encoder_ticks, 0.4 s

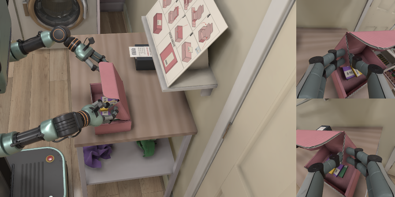R joints -20 -1 132 38 -59 65, 464 -110 963, 73 54 -42, 48 -84 -24, 2, tips 0 -10 146, 12 8 146, -12 8 146. L joints -20 -1 132 38 -60 65, 464 110 962, 73 -54 -43, -48 -84 24, 2, tips 0 11 146, 12 -9 146, -12 -8 147. Torso joints 734. Base. Camera 345 -886 1967, 21 61 -76, 97 -20 10
1819,2036,3553,2484,1373,2789,2,0,-10,146,12,8,146,-12,8,146,1822,2037,3552,2482,1368,2787,2,0,11,146,12,-9,146,-12,-8,147,734,0,0,2048

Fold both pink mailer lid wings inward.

1691,2028,3444,2850,1645,2299,0,0,-5,143,12,4,145,-12,3,145,1691,2033,3441,2858,1644,2295,0,0,4,143,12,-5,145,-12,-1,145,734,0,0,2048
